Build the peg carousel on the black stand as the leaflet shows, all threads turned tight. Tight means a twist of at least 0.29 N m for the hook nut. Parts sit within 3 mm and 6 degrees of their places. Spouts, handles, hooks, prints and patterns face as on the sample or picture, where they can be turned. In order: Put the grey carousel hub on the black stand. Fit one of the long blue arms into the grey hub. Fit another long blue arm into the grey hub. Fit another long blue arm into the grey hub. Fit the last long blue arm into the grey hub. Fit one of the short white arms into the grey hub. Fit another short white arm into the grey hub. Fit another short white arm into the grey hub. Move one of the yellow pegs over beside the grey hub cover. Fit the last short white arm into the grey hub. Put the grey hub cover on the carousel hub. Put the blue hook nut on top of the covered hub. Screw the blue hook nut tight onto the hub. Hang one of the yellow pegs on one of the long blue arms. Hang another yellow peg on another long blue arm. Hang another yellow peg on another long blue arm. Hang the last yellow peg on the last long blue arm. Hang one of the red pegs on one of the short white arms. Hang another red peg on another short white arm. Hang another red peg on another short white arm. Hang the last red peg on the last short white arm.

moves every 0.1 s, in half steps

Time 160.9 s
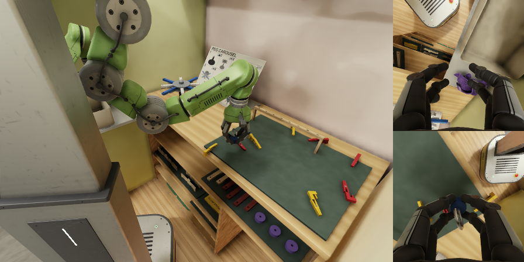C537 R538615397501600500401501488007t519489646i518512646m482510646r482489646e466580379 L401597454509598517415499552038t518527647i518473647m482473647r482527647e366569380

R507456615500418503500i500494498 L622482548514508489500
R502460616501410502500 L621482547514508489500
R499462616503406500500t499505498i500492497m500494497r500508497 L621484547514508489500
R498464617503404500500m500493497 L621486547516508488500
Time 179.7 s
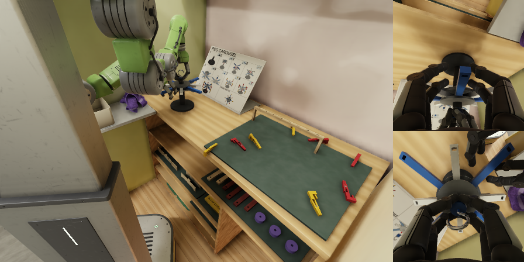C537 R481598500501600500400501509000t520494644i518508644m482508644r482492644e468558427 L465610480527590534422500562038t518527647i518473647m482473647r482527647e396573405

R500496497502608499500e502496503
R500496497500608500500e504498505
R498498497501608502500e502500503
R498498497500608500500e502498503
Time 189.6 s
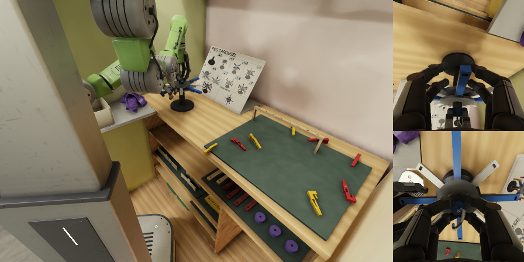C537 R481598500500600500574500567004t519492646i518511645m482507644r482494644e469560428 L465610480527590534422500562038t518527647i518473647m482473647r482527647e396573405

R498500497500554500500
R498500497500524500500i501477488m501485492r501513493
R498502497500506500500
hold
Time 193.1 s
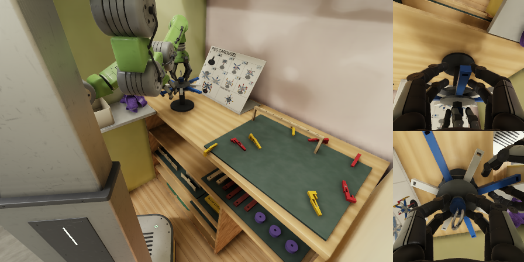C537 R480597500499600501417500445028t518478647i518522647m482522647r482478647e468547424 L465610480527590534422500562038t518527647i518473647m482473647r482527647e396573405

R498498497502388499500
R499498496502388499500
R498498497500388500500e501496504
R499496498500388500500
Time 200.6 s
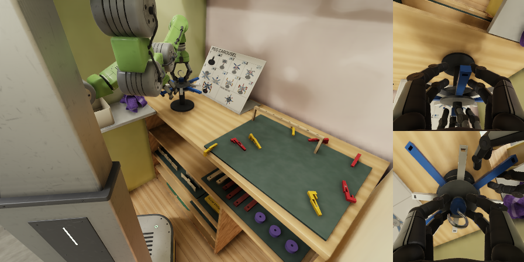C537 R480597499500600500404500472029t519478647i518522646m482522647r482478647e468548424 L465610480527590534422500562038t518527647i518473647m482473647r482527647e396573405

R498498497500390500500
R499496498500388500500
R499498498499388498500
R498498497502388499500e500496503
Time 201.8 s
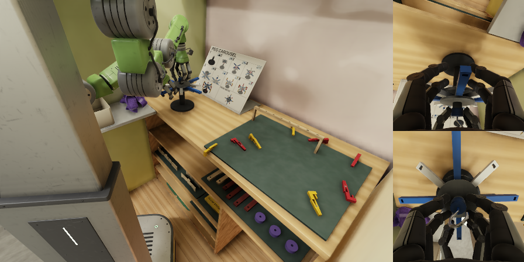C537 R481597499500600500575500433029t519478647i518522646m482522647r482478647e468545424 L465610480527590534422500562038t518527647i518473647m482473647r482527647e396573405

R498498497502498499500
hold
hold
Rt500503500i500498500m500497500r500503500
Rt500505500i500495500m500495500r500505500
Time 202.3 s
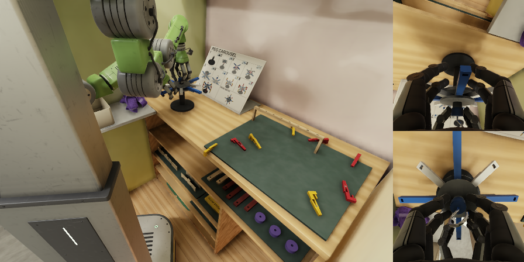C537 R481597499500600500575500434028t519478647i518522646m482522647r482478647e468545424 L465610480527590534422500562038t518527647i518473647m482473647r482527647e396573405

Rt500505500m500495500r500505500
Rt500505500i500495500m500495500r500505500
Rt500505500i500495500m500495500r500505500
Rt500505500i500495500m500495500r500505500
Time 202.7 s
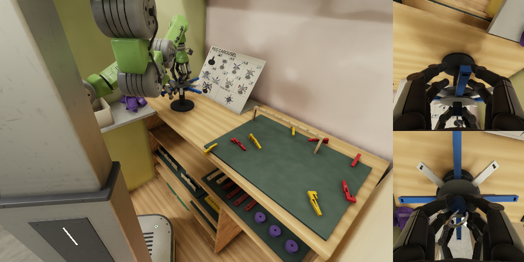C537 R481597499500600500575500433016t519485647i518517646m482516647r482484647e468545424 L465610480527590534422500562038t518527647i518473647m482473647r482527647e396573405

Rt500505500i500495500m500495500r500505500
Rt499500500i500495500m500496500r500505500
Rt500504498i500496498m500496498r500504498
Rt500508497i500490496m500490496r500509496
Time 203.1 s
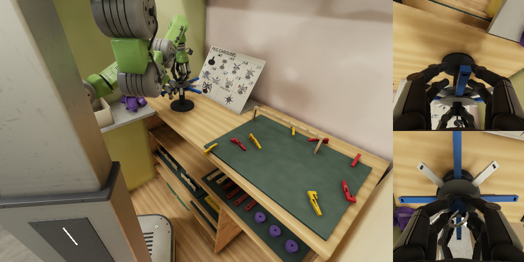C537 R481597499500600500575500433010t518486647i518513647m482512647r482489647e468545424 L465610480527590534422500562038t518527647i518473647m482473647r482527647e396573405

Rt500512495i500486493m500485493r500514493
R499496498500504500500t500512495i500485493m500485493r500514493
R498496497500508500500r500513494
R498498497500518500500
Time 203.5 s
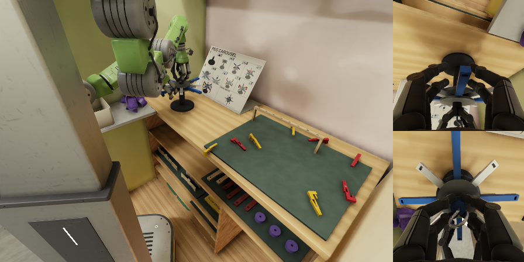C537 R481598499500600500573500431006t519488646i518511645m482509645r482492645e468545424 L465610480527590534422500562038t518527647i518473647m482473647r482527647e396573405

R498498497500532500500m500488495r500511495
R498500497500564500500t499511495m500490495
R498502497500594500500
R498502497500606500500t499512495i500485493m500489495r500512495
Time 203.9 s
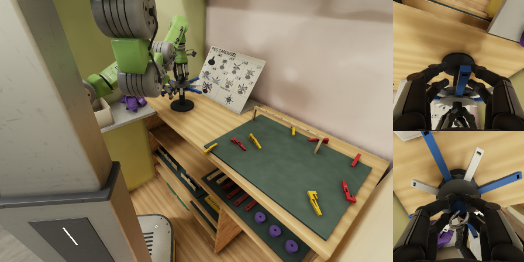C537 R480598500500600500534500406006t519489646i518511645m482507645r482492645e468548424 L465610480527590534422500562038t518527647i518473647m482473647r482527647e396573405

R498502497500608500500t500514494i500483492m500487494r500514494
R498502497500608500500t500515493i500481491m500485493r500516492
R498502497500610500500t500516492i500480490m500484492r500517491
R498502497498610501500
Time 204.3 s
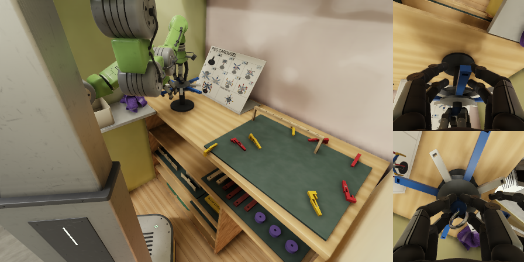C537 R480598500500600500455501411000t520492645i518508644m482506644r482493644e468553425 L465610480527590534422500562038t518527647i518473647m482473647r482527647e396573405

R497500500501610502500t499512494m500483491r500518491
R497500500500608500500
R499500498500608500500
R499500498500608500500
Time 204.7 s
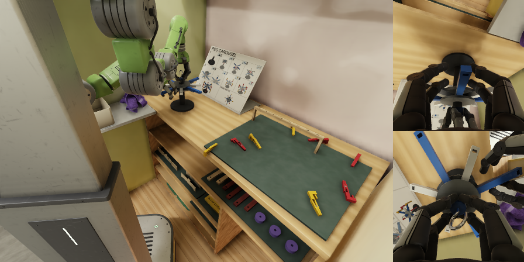C537 R480598500500600501404500473000t520493644i518508644m482506644r482493644e468558426 L465610480527590534422500562038t518527647i518473647m482473647r482527647e396573405

R499500498500608500500e502506506
R499500498500608500500e501498504
R499500498500606500500e502498503
R499500498500590500500
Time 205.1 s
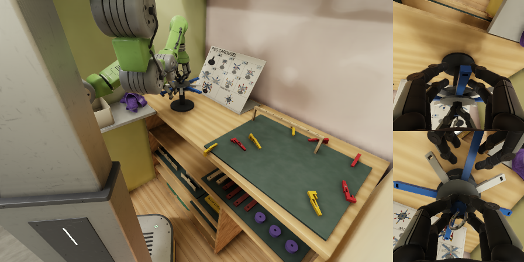C537 R481598500500600500414500551000t520493644i518508644m482506644r482493644e468559427 L465610480527590534422500562038t518527647i518473647m482473647r482527647e396572405

R499500498500572500500e501498502 Le501500502
R498498497500554500500
R498500497500538500500
R499500498500520500500t499509496i500486493m500487493r500514493
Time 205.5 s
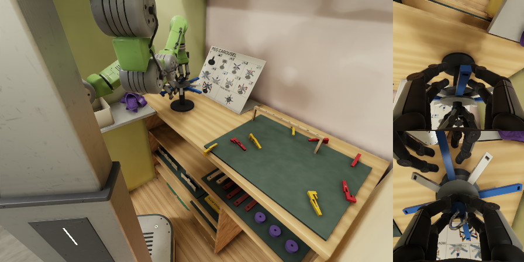C537 R481598500500600500444500583000t520493644i518508644m482506644r482493644e468559427 L465610480527590534422500562038t518527647i518473647m482473647r482527647e396572405

Rt499510495i500484492m500484492r500516492
Rt499511494i500482491m500483491r500518491
hold
Rt498513493i500480489m500481489r500520489 Lt500497500i500503500m500503500r500497500
Rt498514493i500478488m500479488r500522488 Lt500491500i500509500m500509500r500491500
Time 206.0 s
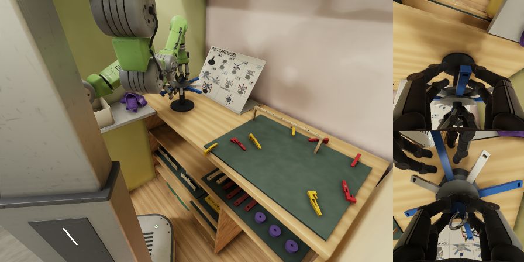C537 R481598500500600500446500584000t520493644i518508644m482506644r482493644e468559427 L465610480527590534422500562035t518526647i518474647m482474647r482526647e396572405

Rt499515492i500477487m500478487r500523487 Lt500496500i500503500m500503500r500497500
R498498497t499515492 Lt500490496i500515495m500515495r500485495
Lt500498500i500502500m500502500r500498500
Rt499509496i500485493m500486493r500515493 Lt500496500i500504500m500504500r500496500
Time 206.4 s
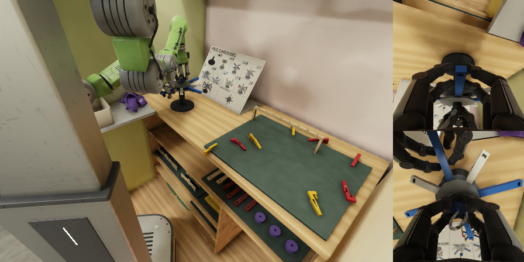C537 R481598500500600500446500584000t520493644i518508644m482505644r482493644e468559427 L465610480527590534422500562018t518517645i518484645m482484645r482517645e396572405

Rt499508496i500486493m500487493r500514493 Li500500502m500500502r500504502
Lt500496499i500506498m500506498r500493498
Lt500483492i500526488m500526488r500474488
Lt500499500i500502500m500502500r500497500
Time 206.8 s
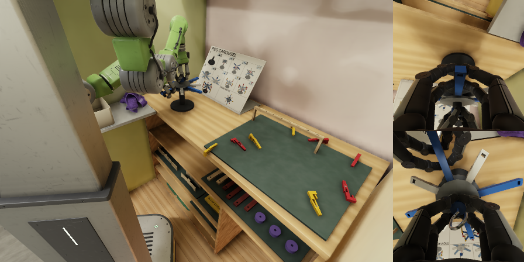C537 R481598500500600500446500584000t520493644i518508644m482506644r482493644e468559427 L465610480527590534422500562000t518508643i518495641m482489644r482513645e396573405

Rt498510495i500485492m500486492r500516492 Lt500491497i500513495m500515494r500485494
Rt498509496i500486493m500487493r500514493 Lt500507504i500489505m500496502r500502502
Lm500496502
R499498498500504500500 Lm500495503r500502502
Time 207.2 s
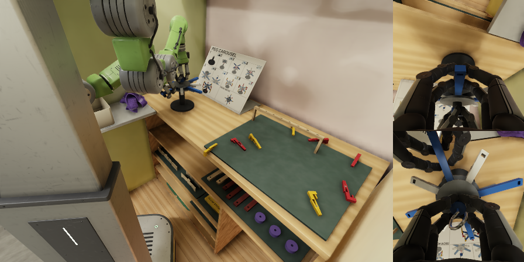C537 R481598500500600500446500584000t520492645i518508644m482506644r482493644e468559427 L465610480527590534422500562010t518514646i518488646m482486646r482515647e396573405

R499500498500508500500
R499500498500518500500 Lm500499500
R498498497500532500500t499510495i500485493m500486493r500515492e500496500 Lm500501499r500499499e501502502
R498498497500566500500t499512494i500482491m500483491r500518491e503496500 Lr500499499
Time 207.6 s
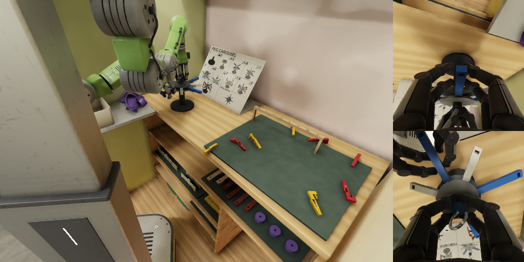C537 R481598500500600500464500593000t520492645i518508644m482506644r482493644e468559427 L465610480527590534422500562014t518515647i518485646m482484647r482516647e396573405

R499500498500594500500t499509495i500486493m500487493r500514493e501500502
R500498497500592500500t499511495i500484492m500484492r500517492e500496500 Le501502502
R499498496500576500500t499513494i500481491m500482491r500519491
R498498497502556499500t499512495i500483492m500483492r500517492 Lr500498499
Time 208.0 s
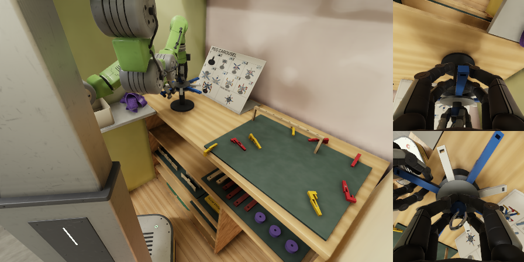C537 R481598500500600500526500597000t520493645i518507644m482506644r482494644e469558427 L465610480527590534422500562014t518515647i518485646m482485647r482517647e396573405

R498498497502538499500t499513493i500481490m500481490r500519490 Lr500497499
R498498497501520502500t499514493i500480490m500479489r500520489
R499498498501508502500m500480490r500519490
Rt499513494i500482491m500481491r500518491 Lr500496499
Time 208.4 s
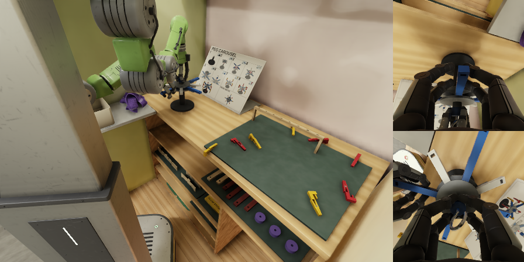C537 R481598500500600500539500592000t520493645i518506644m482506644r482494644e469560427 L465610480527590534422500562014t518515647i518485646m482485647r482517647e396573405

R498498497t499512495i500484492m500483492r500517492
R498498497500504500500t499511495i500486493m500485493r500515493
R498500497500528500500t499510496i500487494m500486494r500513494 Lr500495499
R498500497500552500500t499508496i500489495m500488495r500511495
R499500496500562500500t499507497i500491496m500490496r500509496
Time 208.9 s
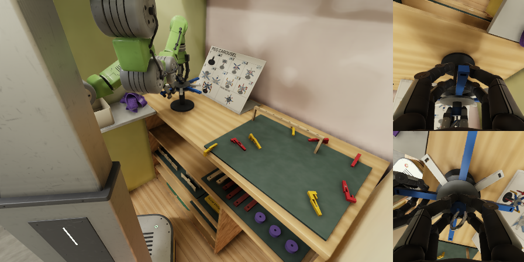C537 R481598500500600500555499583000t520492646i518507644m482507645r482494645e469561427 L465610480527590534422500562014t518515647i518485646m482485647r482517647e396573405

R499500496500562500500t499506497i500493497m500492496r500507497
R498500497500552500500t499505498i500494498m500493497r500505498 Lr500494498
R498498497500538500500i500495498
R499498496500522500500
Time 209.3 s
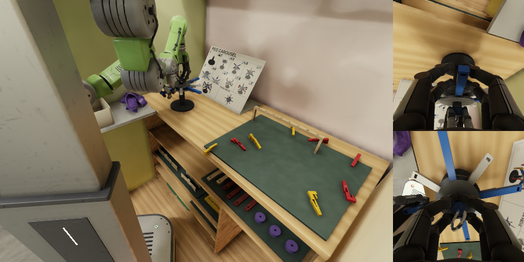C537 R481598500500600500582500557000t519491646i518506645m482508645r482495644e469563428 L465610480527590534422500562014t518515647i518485646m482485647r482516647e396573405

Rm500493497r500503498
Rt499505498i500496499m500494498r500503499 Lr500494498
Ri500497499r500502499
Rt499504498m500494498 Lr500494498
Rt499500499i500502500m500499499r500498500
Rt499493500i500510501m500507500r500489501 Lr500493498
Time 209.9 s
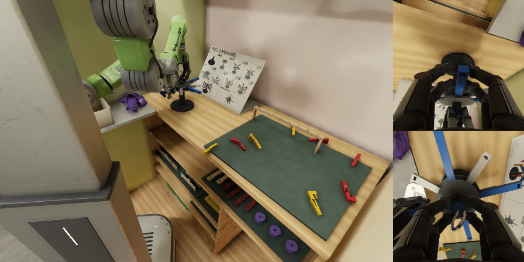C537 R481598500500600500583500555000t519490646i518506644m482508645r482495644e469563428 L465610480527590534422500562014t518515647i518485646m482485647r482516647e396573405

Rt499488501i500515502m500513501r500484502
Rt500488501i500517502m500514501r500482502
Rt500491501i500519504m500511502r500479504
Rt500497500i500520504m500505501r500480504 Lr500494497
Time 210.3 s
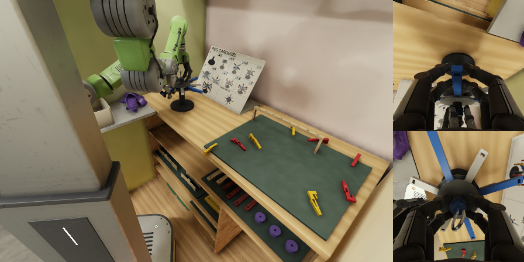C537 R481598499500600500584500555028t519477647i518521646m482522647r482479646e469563428 L465610480527590534422500562014t518515647i518485646m482484647r482512646e396573405

R499498498i500507501m500501500r500492501 Lr500498499
Rt500501500i500499500r500501500 Lm500501500r500500499
R496496498
R496494498500496500500i500496500r500504500 Lr500501500
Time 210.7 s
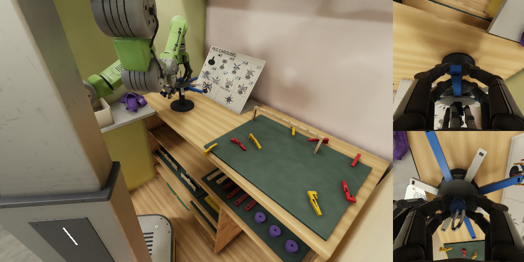C537 R481598500500600500584500555029t518478647i518523647m482522646r482476647e469563428 L465610480527590534422500562014t518515647i518485646m482484647r482512645e396573405

R498494497500484500500 Lm500502500r500501501
R498494497500466500500 Lr500502501
R498496497500436500500 Lr500502501
R496496498500408500500 Lm500501499
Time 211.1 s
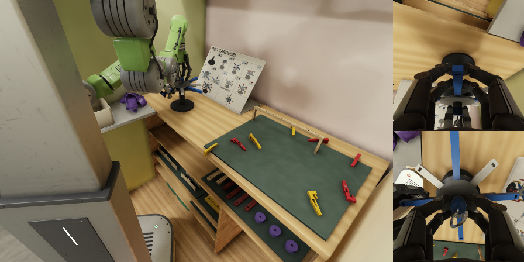C537 R481598500500600500558500581028t518478647i518522647m482522646r482478647e469561428 L465610480527590534422500562014t518515647i518485646m482485647r482514646e396573405

R498496497500396500500
R499496498500396500500
R499498498500412500500 Lm500499500
R498498497500432500500
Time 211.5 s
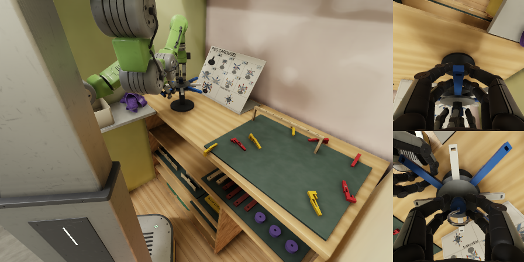C537 R481597500500600500491500600028t518478647i518522647m482522646r482478647e468558427 L465610480527590534422500562014t518515647i518485646m482485646r482514646e396573405

R498498497500462500500
hold
hold
Rt500503500i500497500m500498500r500503500
Rt500505500i500494500m500492500r500506500
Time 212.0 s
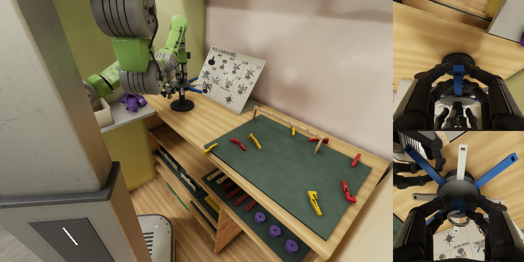C537 R481597500500600500480500598027t518479647i518521647m482522646r482478647e468557427 L465610480527590534422500562014t518515647i518485646m482485646r482514646e396573405

Rt500505500m500491500
Rt500505500i500494500m500496500r500506500
Rt500505500i500495500m500496500r500506500
Rt500505498i500493497m500494498r500507497
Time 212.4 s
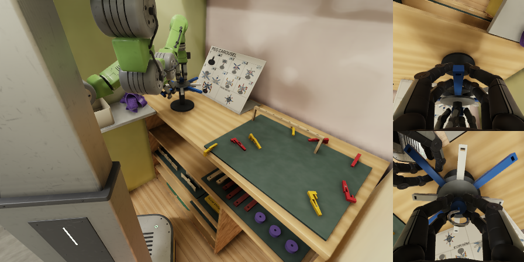C537 R481597500500600500480500598014t518485647i518515647m482515646r482485647e468557427 L465610480527590534422500562014t518515647i518485646m482485646r482514646e396573405

Rt500514494i500479490m500479491r500521490
Rt500503499i500496499m500497499r500504499
Rt500508497i500490496m500490496r500510496
Rt500514494i500482492m500482492r500519492
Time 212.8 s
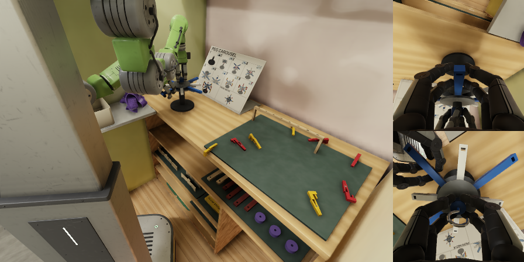C537 R481598500500600500480500598007t519488646i518511646m482511646r482489645e468557427 L465610480527590534422500562014t518515647i518485646m482485646r482515646e396573405

Rt500517492i500477489m500478489r500523489
R498496497500502500500t500515493i500480490m500480490r500519490
R498496497500508500500t499509496i500484492m500484492r500516492
R498498497500518500500t499505498i500489495m500490495r500511495 Lm500501500
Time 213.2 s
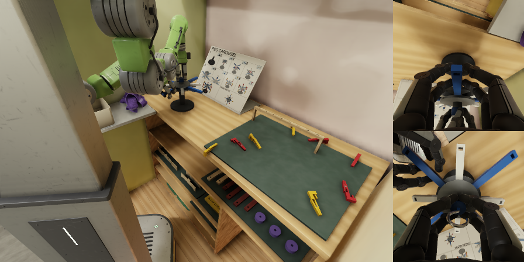C537 R481598500500600500483500599000t520492644i518508645m482509645r482492645e468557427 L465610480527590534422500562014t518515647i518485646m482484647r482515647e396573405

R498498497500530500500t499502499i500493497m500494497r500507497
R498498497500558500500t499501500i500496499m500497499r500504499e502500506
R498500497500582500500t499501500i500497499m500497499r500502499e502498503
R498500497500578500500t499501500i500499500m500498500r500501500
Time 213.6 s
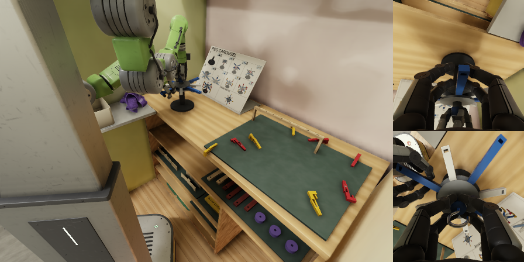C537 R481598500500600500524500597001t519490646i518507645m482510645r482493645e469558427 L465610480527590534422500562014t518515647i518485646m482485647r482517647e396573405

R498498497500564500500t499501500i500501500m500499500r500499500
R498498497500550500500i500502501r500498501 Lr500497499
R498500497500536500500t500501500i500501501m500499500
R498498497500522500500 Lr500494498
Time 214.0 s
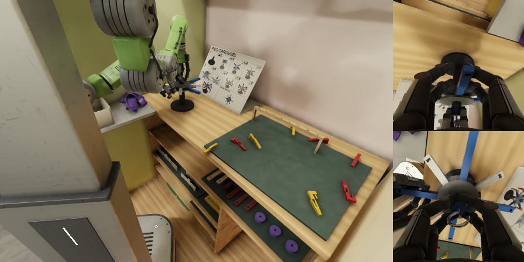C537 R481598500500600500557500582002t518489646i518507645m482511646r482493645e469559427 L465610480527590534422500562015t518516647i518485646m482485647r482520648e396573405

Rt500501500i500502501m500500501 Lr500492498
Lt500498499r500491498
Rt500501500r500498501 Lt500497499r500490497
R496500498500506500500 Lr500490497
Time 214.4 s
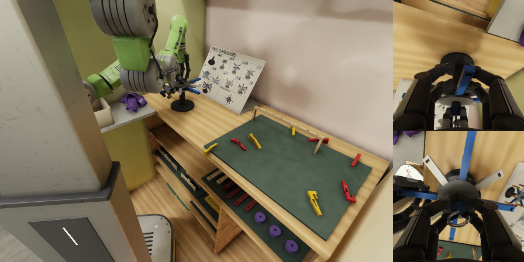C537 R481598500500600500559500581002t519489646i518507645m482511647r482493645e469559427 L465610481527590534422500562016t518517647i518485646m482485647r482520648e396573405

R496500498500522500500 Lt500496499r500489496
R496500498500540500500 Lr500488496
R496500498501548502500
R496500498501548502500e500504500 Lr500487496e503502500
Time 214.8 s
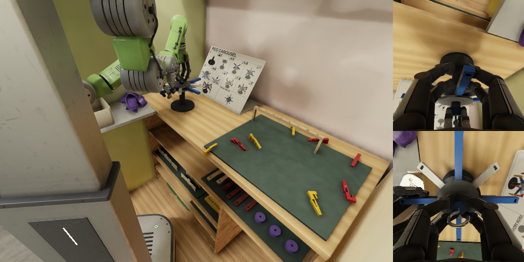C537 R481598499500600500575500566002t519489647i518507645m482511647r482493645e469561428 L464610481527590535422500562015t518516647i518485646m482485647r482519647e396573405

R496500498500540500500 Lt500496499r500487496
R496500498500530500500 Lr500486496
R496500498501520502500 Lr500486495
Lr500485495
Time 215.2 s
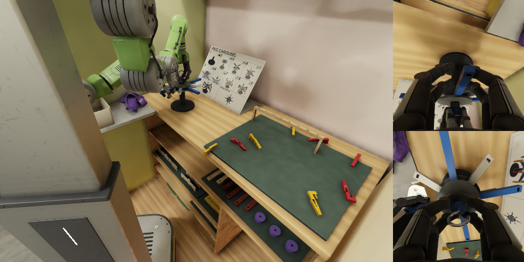C537 R481598499500600500586500551002t519489647i518507645m482511647r482494645e469560428 L464610481527590535422499562015t518516647i518485646m482485647r482518647e396573405

R494500499
Lr500485494
Lr500484494
hold
